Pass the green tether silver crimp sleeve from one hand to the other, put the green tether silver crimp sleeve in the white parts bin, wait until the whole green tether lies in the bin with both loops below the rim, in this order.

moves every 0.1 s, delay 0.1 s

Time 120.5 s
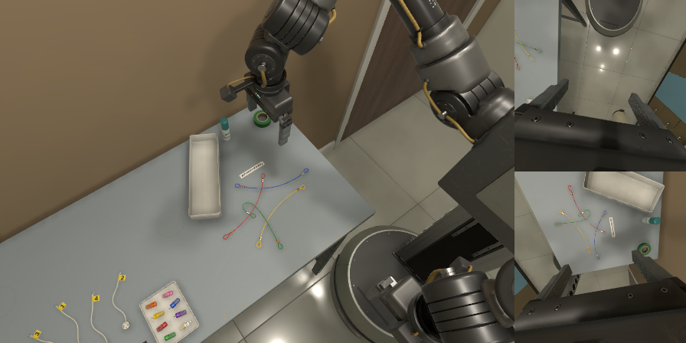C561 R503656366500600500443500582110e545573411 L556655259500600500557500418110e616558240

hold
R500502500 L500502500
R500506500e500506500 L500506500e500506500
R500513500e500514500 L500513500e500514500
R500520500e500521500 L500520500e501521500
R500526499e499525500 L500526499e499524500
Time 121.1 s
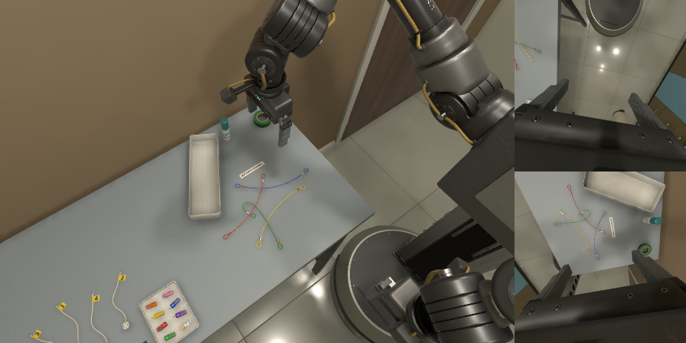C561 R503659366500600500443500582110e545575411 L556658259500600500557500418110e615560240

R500530500e498527501 L500530499e498526499
R501528500e499526501 L501528500e498526499
R500525500e500524500 L500525500e500524500
R500522500e500523500 L500522500e501523500
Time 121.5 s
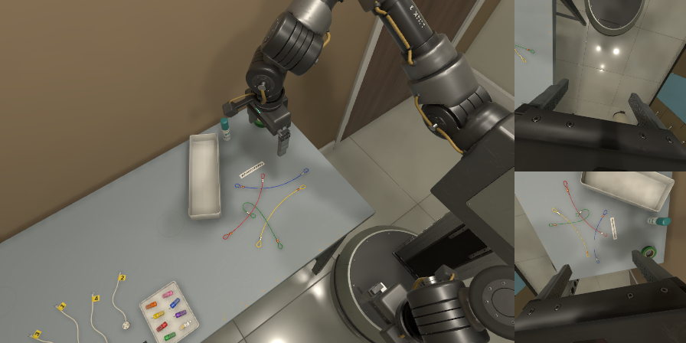C561 R503670366500600500443500582110e544585411 L556669259500600500557500418110e615570240

R501522500e500523500 L501523500e500523500
R501523500e500524500 L501523500e500524499
R500524499e500524500 L500524500e500524500
R500523500e500524500 L500523500e500524500
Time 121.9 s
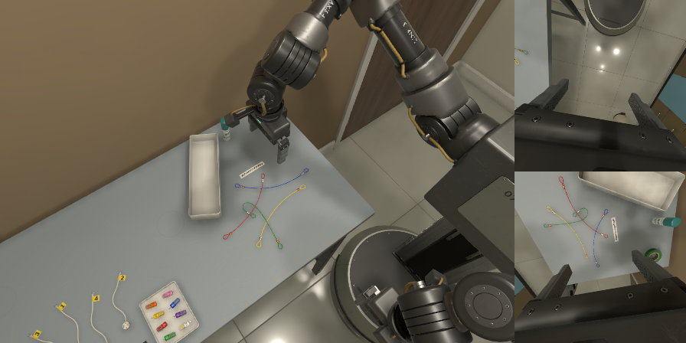C561 R504678366500600500443500582110e544594411 L556677259500600500557500418110e615579240

R500523500e500523500 L500524500e500524500
R500523500e500523500 L501523500e500523500
R500523500e500523500 L501522500e500523500
R500522500e500523500 L500522500e501523500
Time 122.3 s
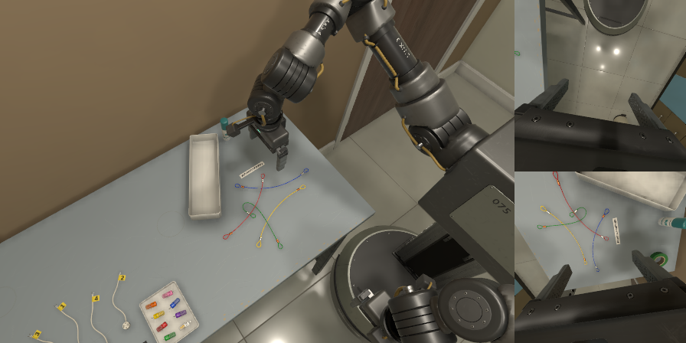C561 R503687366500600500443500582110e544603411 L556686259500600500557500418110e615588240

R501521500e501522500 L500521500e501523501
R501517499e503520499 L500517499e503521501
R501510499e502513499 L500510499e503514501
R500503500 L500504500
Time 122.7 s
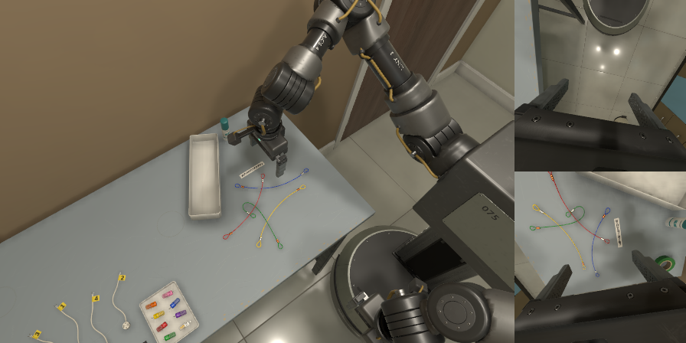C561 R503696366500600500443500582110e544611411 L556694259500600500557500418110e615596240

R500500500
L501501500
hold
hold
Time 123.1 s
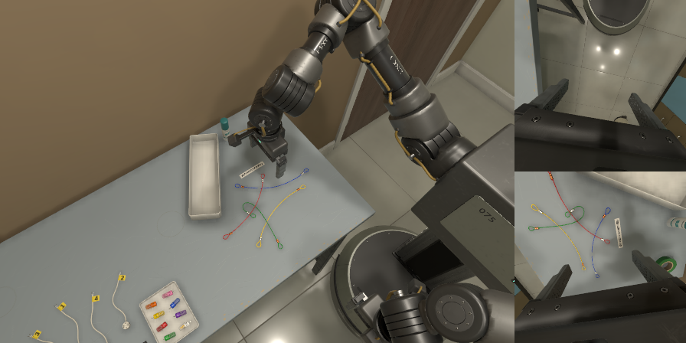C561 R503696366500600500443500582110e545613411 L556695259500600500557500418110e616598240

R501501498500498500500 L499500501501499500500
R501501495499495500491 L498500504503497499497
R501503489497490501500 L495500508506493498500
R501505484496486501480 L492500511508489496493
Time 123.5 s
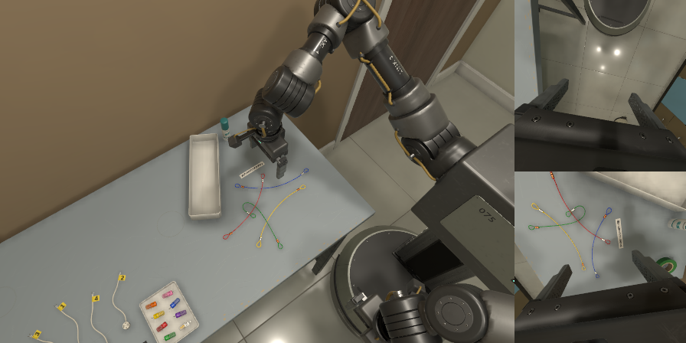C561 R504697365500600500441500581110e544613411 L556695260500600501558501419110e615598239

R502508478495480501500 L488499515512485495500
R502509474494476502484 L486499519515482494496
R503510469492472502500 L483499522518479493500
R504511467492470502486 L482499525519478492495
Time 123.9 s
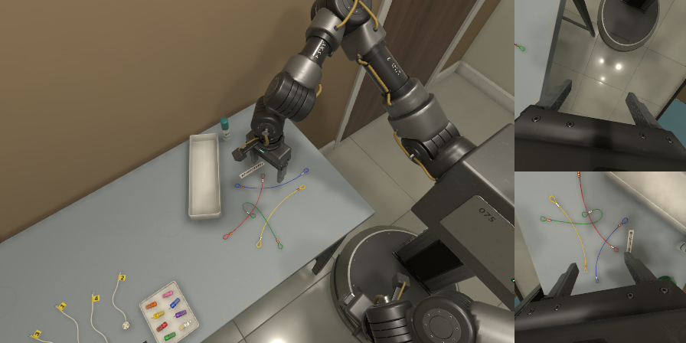C561 R504699358499600493423504564077e543614410 L552695265505599516572507431099e611604233

R504511466491468502500 L480498526519477492500
R504511466491468502487 L480498526519476492496
R504511467491468502500 L479497526520476493500
R505511467492469502487 L480497525520476493495
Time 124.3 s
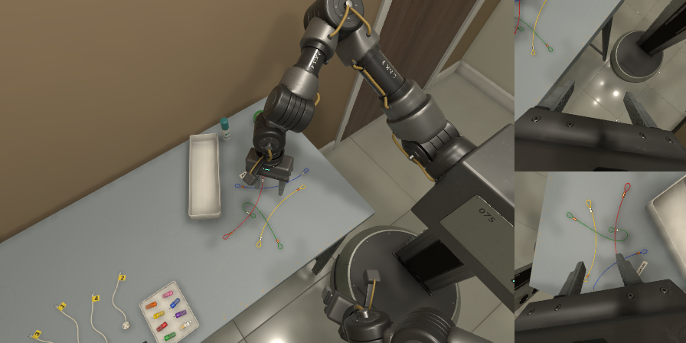C561 R505703345502598482404506527050e539617408 L545694275507591541590512458090e604616223

R505511466491468502500 L479496524520476492500
R505510467491469502489 L479496524519477492496
R504510470492471502500 L479496522518478493500
R505511472493473502496 L481498522517480494500
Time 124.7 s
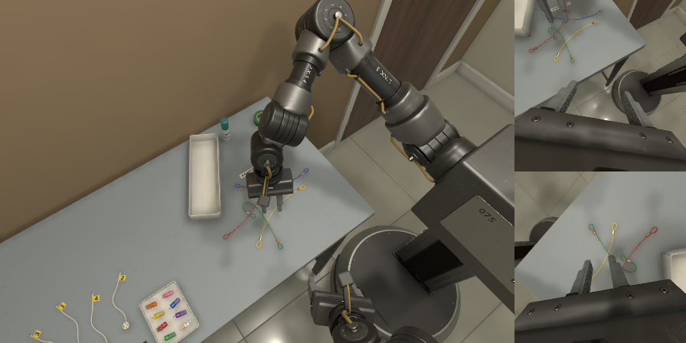C561 R507708332508596474401504485026e533619402 L537693285500577564599508491081e600630214

R506517476494479501500 L485504523513485496500
R506524479496486501500 L489512525509490497500
R504524487498494500500 L493514523
R503519493 L496512518
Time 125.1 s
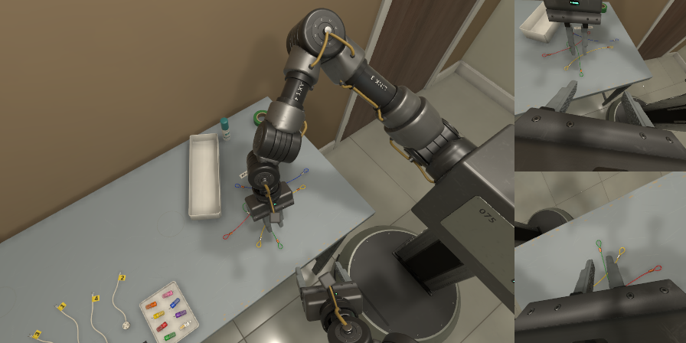C561 R509714322515594470410501457022e528621394 L531694293490565575599500513081e597642210

R502509497499500500500 L499506509
R502503499
L501500499
hold
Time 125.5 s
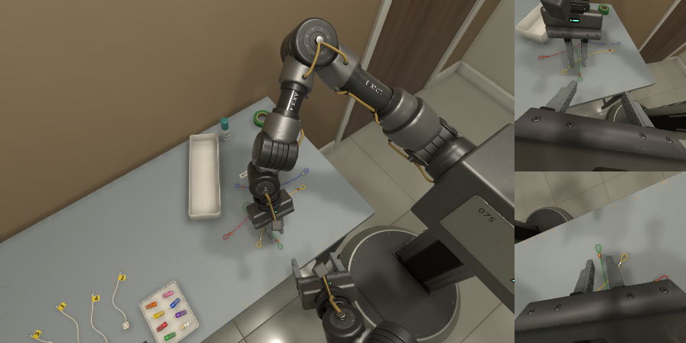C561 R509719320515594470411500455022e526623392 L530697298489564576599500515081e595645212

hold
R502505498
R504511495500501500500
R506516493
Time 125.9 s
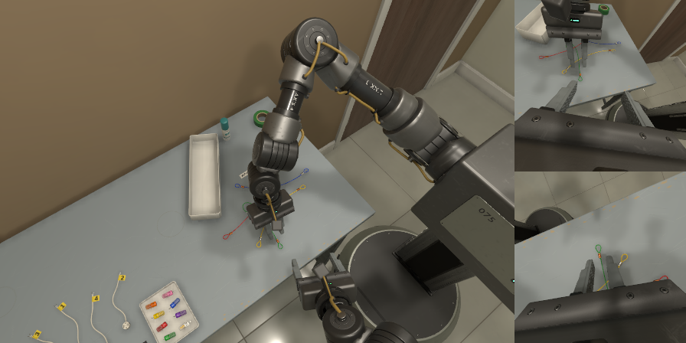C561 R509719320515594469411500455022e526623392 L530698298489564576599500515081e595645212

R504516493
R503515495
R502513496
R503511497
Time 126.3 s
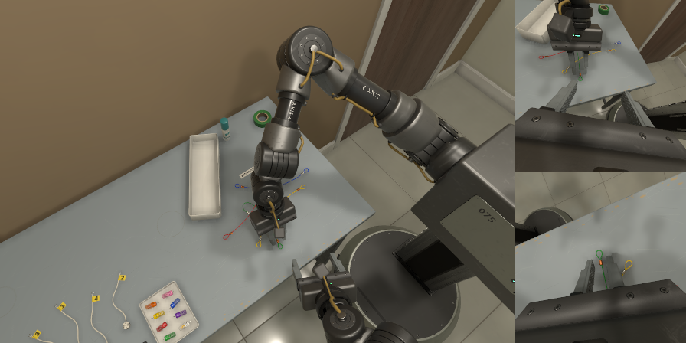C561 R511725318515594469410500456022e523626389 L530698298489564576599500515081e595645212

R502509498
R501506499
hold
hold
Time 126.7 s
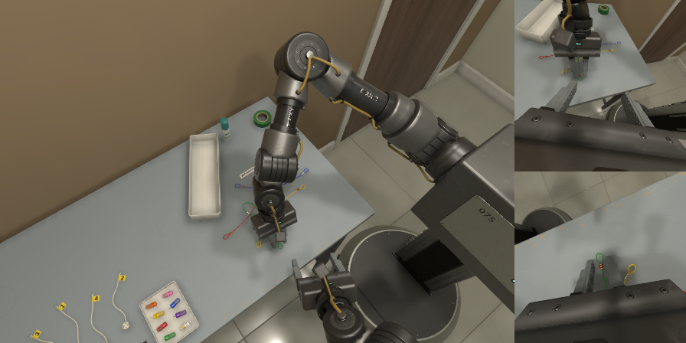C561 R512729317515594469410500456022e522628388 L530697298489564576599500515081e595645212

hold
R500502500500500500478
hold
hold
hold
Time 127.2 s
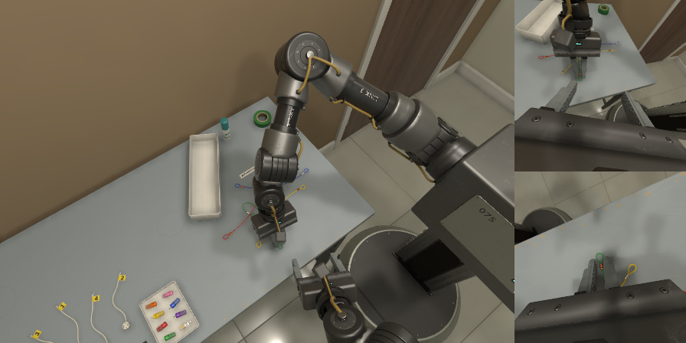C561 R512729317515594469410500456006e522628388 L530697298489564576599500514081e595645212

hold
hold
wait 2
R500501499501500498500
R500500499502500496500
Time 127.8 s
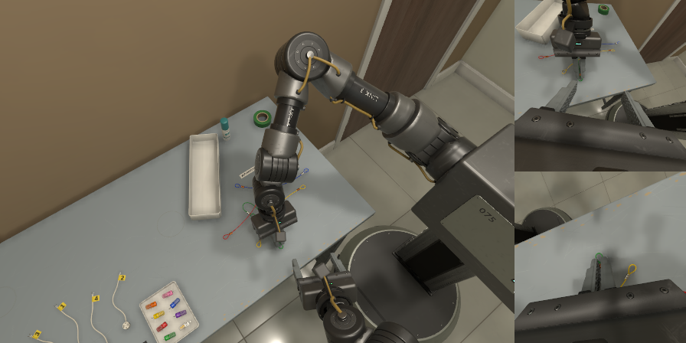C561 R512729317515594469410500456005e521628388 L530697298489564576599500515081e595645212

R500499499504500492500
R500497500506500489500
R500496500508500485500
R500494500509500483500
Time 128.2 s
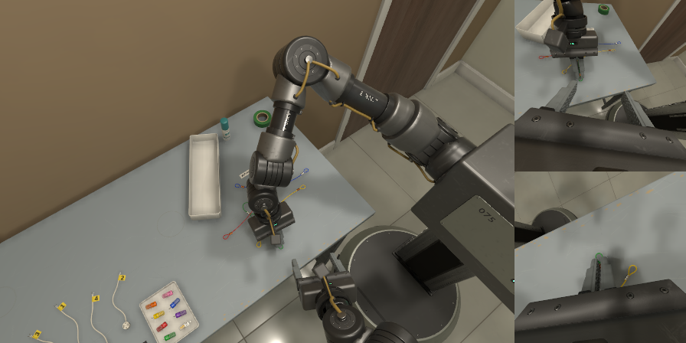C561 R512728317524593473411510456005e520628384 L530697298489564576599500515081e595645212

R500493499509500482500
R500493499509500483500
R500494499508500485500
R501495499506500488500
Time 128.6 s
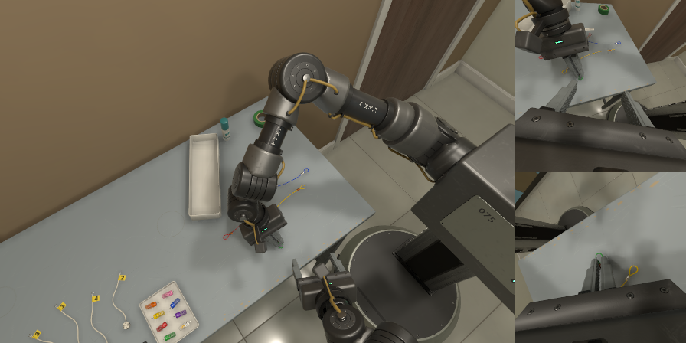C561 R512726317544588484416535459005e518628373 L530697298489564576599500515081e595645212

R505496495503500492500
R510498491
R511499489
R510499490500500500500
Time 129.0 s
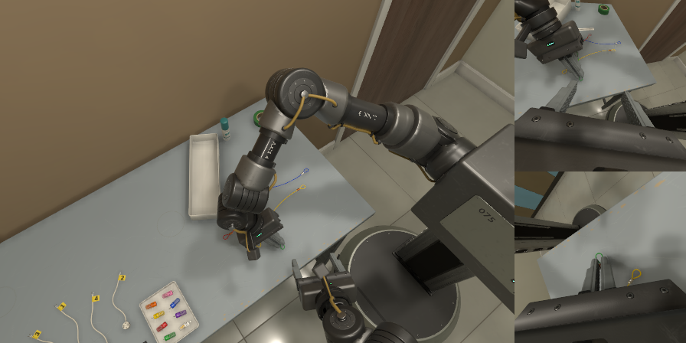C561 R513725315555583488421547461005e517629366 L530698298489564576599500515081e595645212

R506499494
R502500497
hold
R500500500
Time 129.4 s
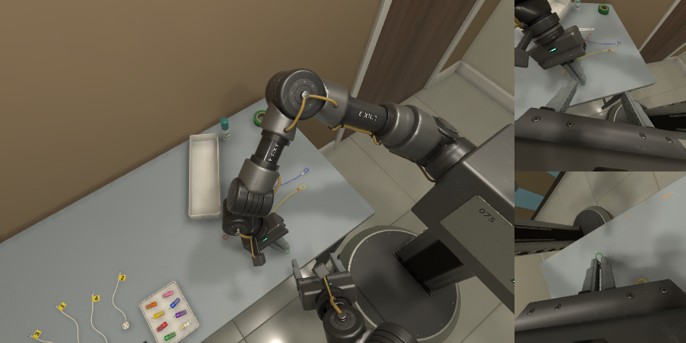C561 R516724312555583489421547461005e517630365 L530697298489564576599500515081e595645212

hold
hold
hold
hold
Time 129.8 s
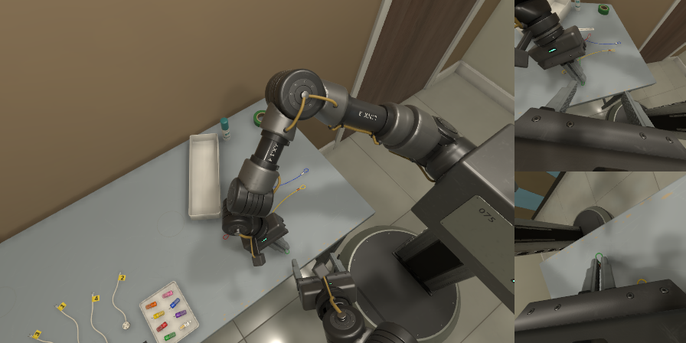C561 R516724312555583489421547461005e517630365 L530697298489564576599500515081e595645212

R501499500499500502500
R501498499497501503500
R502495499492501506500
R503492499488502509500
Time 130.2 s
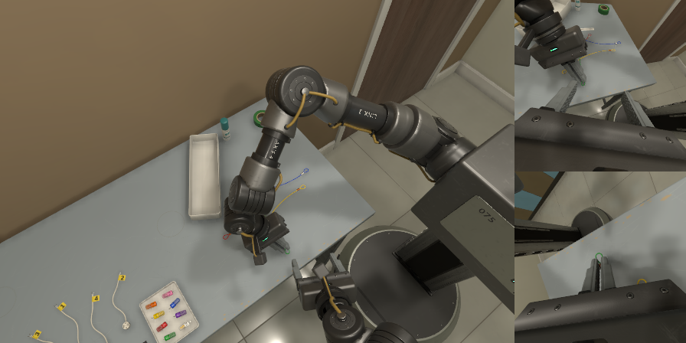C561 R516724312553584486419544461005e517629367 L530697298489564576599500514081e595645212

R505489500484502513500
R506486499482502516500
R509482496482502517500
R512478494485502517500
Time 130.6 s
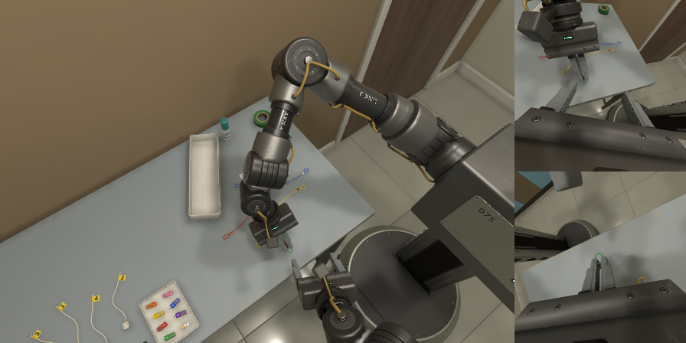C561 R518720312536587467413520456005e520628384 L530697298489564576599500514081e595645212

R514474495494501516500
R513471498504499514500
R511473504510492511500e515466485
R509478509512485510500e514468481
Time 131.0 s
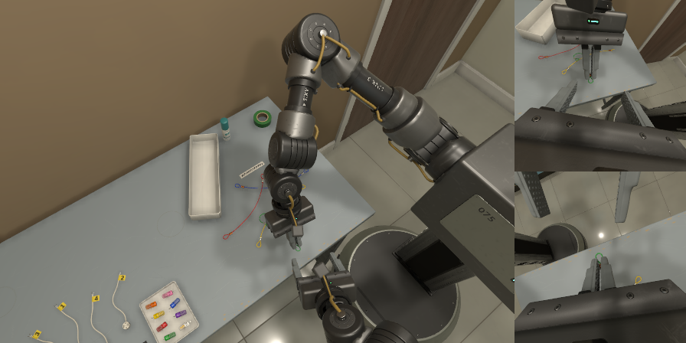C561 R522710310518591463411499455005e527623394 L530697298489564576599500514081e595645212

R506487513509478508500
R504493515506475507500
R503497515504473506500
R503498515504472506500e504493495
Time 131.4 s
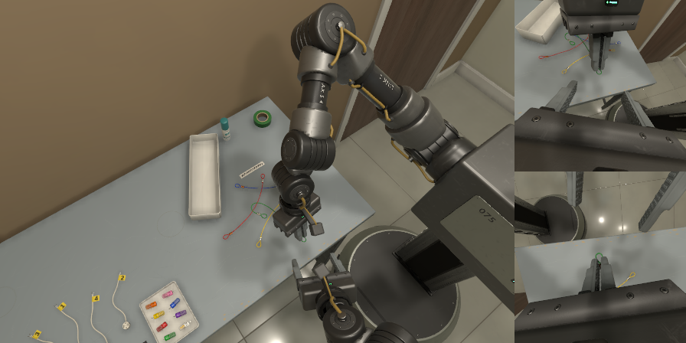C561 R525705315517596478427497432005e531613388 L530697298489564576599500514081e595645212

R504499515504472505500e500499497
R504499515504473504500e500499497
R503500515503472503500e500497496
R503500514503472502500e498500496
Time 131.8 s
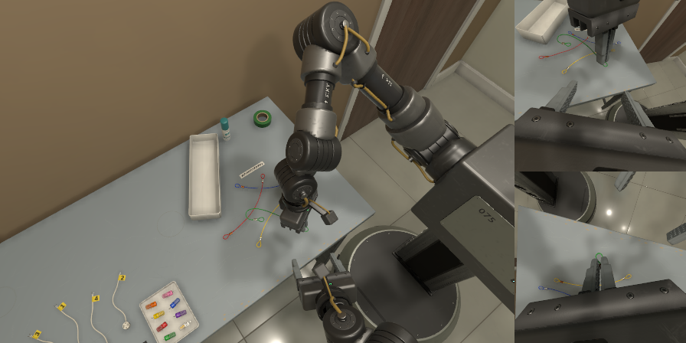C561 R526704321516598488457496410005e532612387 L530697298489564576599500515081e595645212

R504500514504472502500e498500495
R503500515504472502500e498501496
R503500515503472501500e498501496
R503500515503472500500e498500496
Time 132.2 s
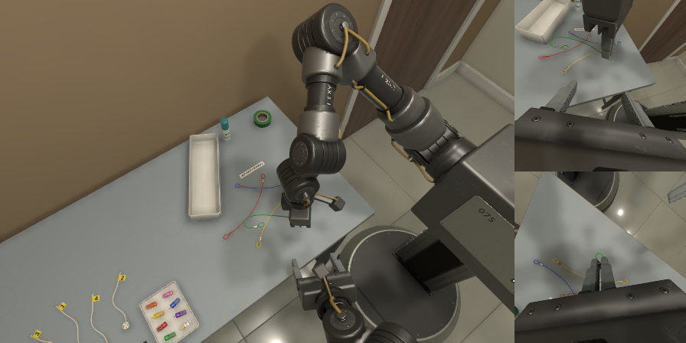C561 R527705326516599499493500400005e531611385 L530698298489564576599500515081e595645212

R503501514503472499500e498500494
R503501514504472498500e496503494
R503502514504472498500e496503494
R503501514503472498500
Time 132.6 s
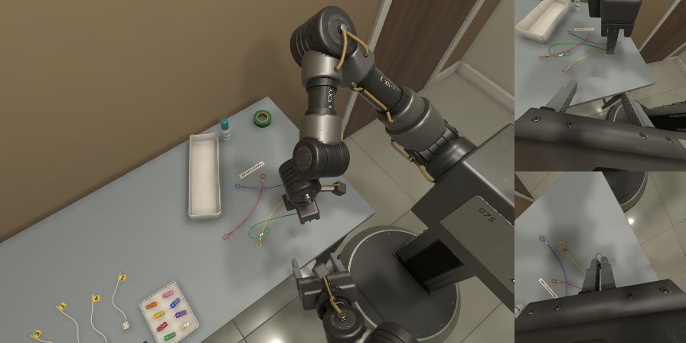C561 R528705332517598509530504405005e530612384 L530698298489564576599500515081e595645212

R503502514503472497500
R503502514503472496500
R503503514504473495500
R503503514504473495500
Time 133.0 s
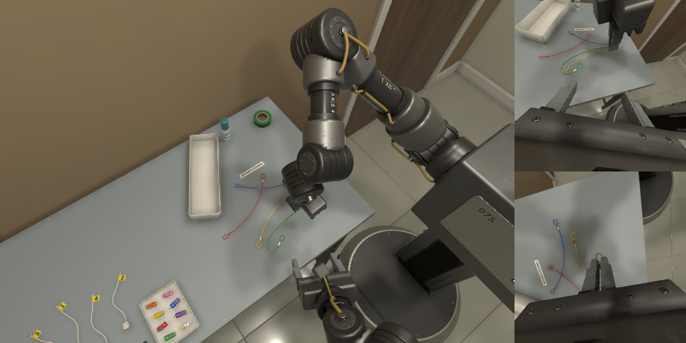C561 R530706337516597519563505422005e530611381 L530697298489564576599500514081e595645212

R503503514503474494500
R502502513503475495500
R502503511503479495500e499500494
R501504508502483496500e497502495
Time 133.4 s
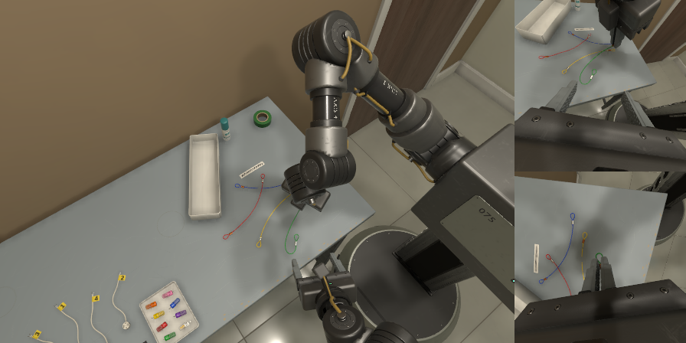C561 R531707343515595528585502448005e531609378 L530697298489564576599500514081e595645212

R501510505501489497500
R500515503501494499500
R501519502
R500520501500499500500
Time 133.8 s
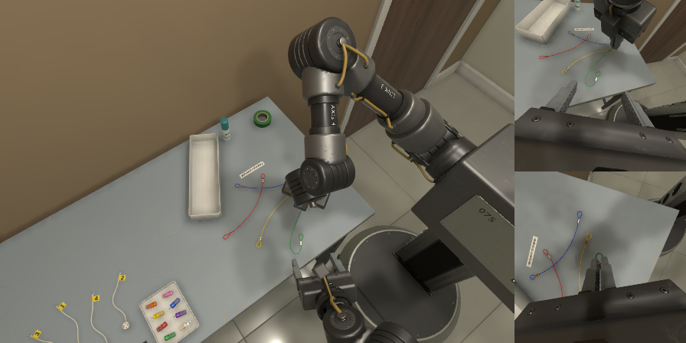C561 R531711345514594532592500460005e529611375 L530697298489564576599500515081e595645212

R500524502
R499528504
R499529505
R499526505
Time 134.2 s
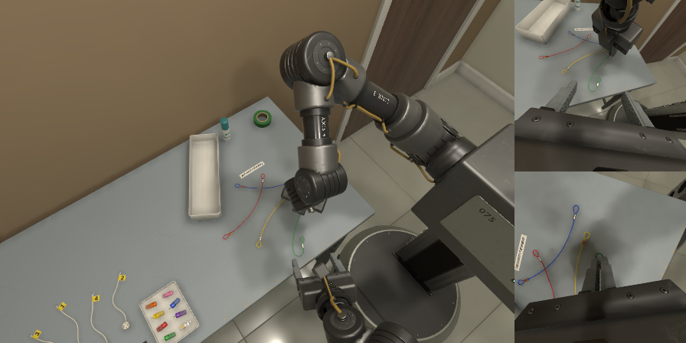C561 R531721346514594532592500460005e525616373 L530697298489564576599500515081e595645212

R500520503
R500514501
R501508500
hold
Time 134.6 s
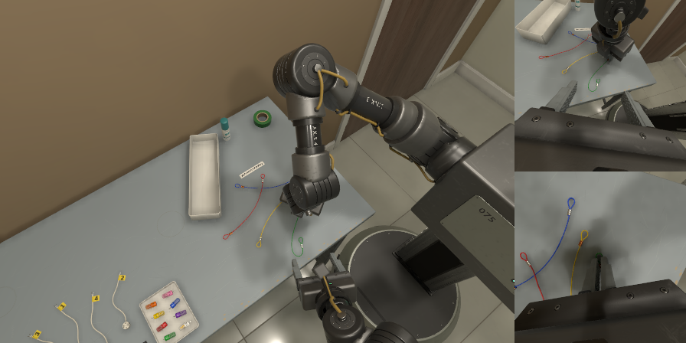C561 R531728347514594532592500460005e521622372 L530697298489564576599500515081e595645212

hold
hold
hold
hold
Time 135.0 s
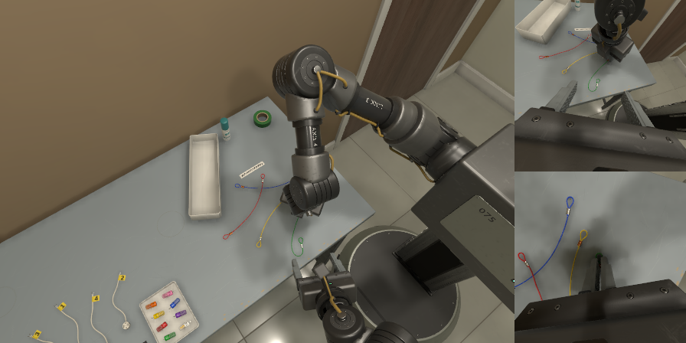C561 R531728347514594532592500460005e521622372 L530697298489564576599500515081e595645212

R500500500500500500517
hold
hold
hold
hold
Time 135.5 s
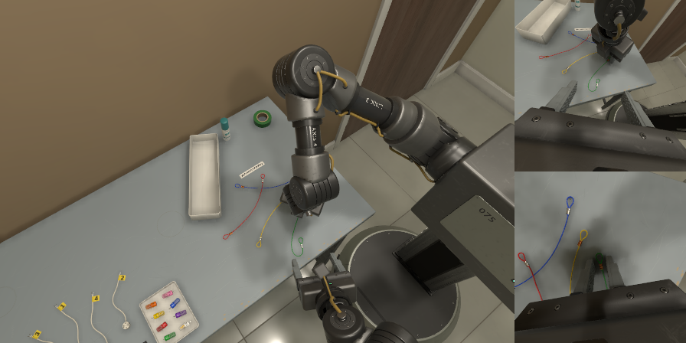C561 R531729347514594532592500460022e521622372 L530697298489564576599500515081e595645212

hold
hold
hold
R500493498 L500501500500500500497
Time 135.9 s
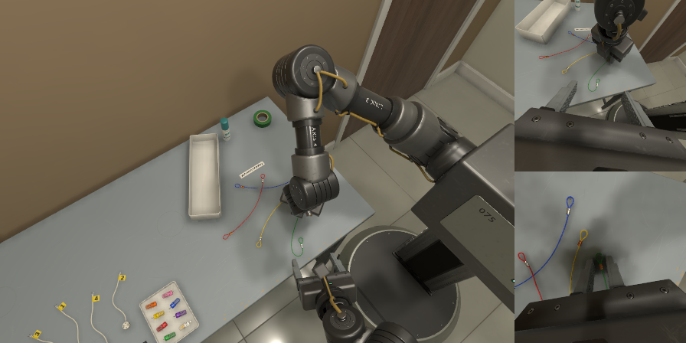C561 R531729347514594532592500460022e521622372 L530697298489564576599500515081e595645212

R499486496 L500503501
R497473493e510484504 L500506501
R495463491499498500500e514479507 L500509501500500500482
R490458488495494499500 L500512502500501500500
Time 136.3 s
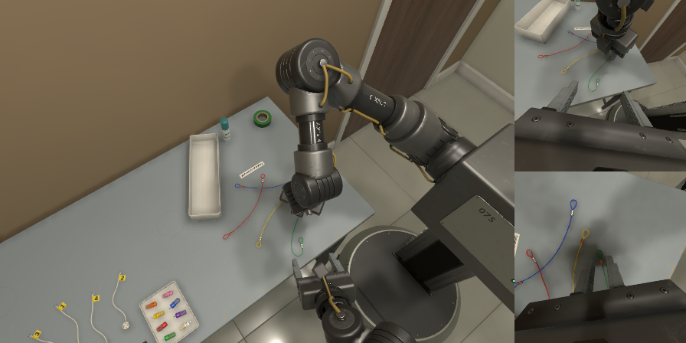C561 R530722345514594531592500460022e523619372 L530699298489564576599500514071e595646212

R485460486491489498503 L500515503500501500482
R478461484486484497500 L500519504
R474461482482480496505 L499522505500501501481
R471460480480477496500 L499524506500502501500
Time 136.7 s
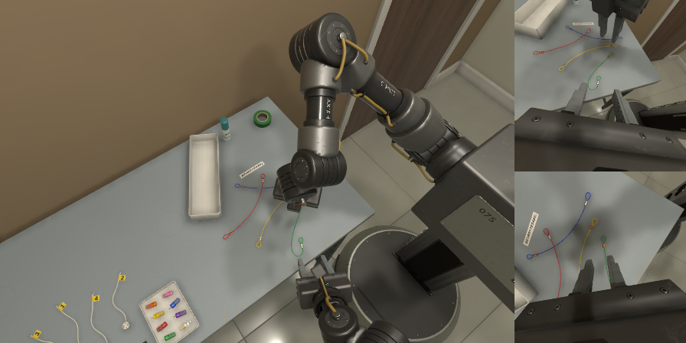C561 R523706340512597520597493476027e529611379 L530705299490564576599500513039e594649213

R470459478478475496500 L499526507500502500490
R470459478478475496500 L499523508
R470459479478475496504 L499521510
R472460480480476497500 L498516512
